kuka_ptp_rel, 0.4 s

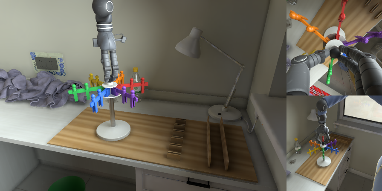R joints 109 45 -120 115 -70 5 -60, 687 -266 287, 0 0 -100, -80 -60 0, 21, tips 0 -23 176, 15 21 177, -15 20 178. Torso joints 849. Base. Camera -56 -615 558, 88 24 -41, 25 -97 -1

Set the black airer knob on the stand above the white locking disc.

PTP_REL {A1 -1.97, A2 1.01, A3 3.01, A4 -0.17, A5 -2.11, A6 -0.56, A7 40.14}
GRIP(6.2)
SET_torso({t1 -1.2})
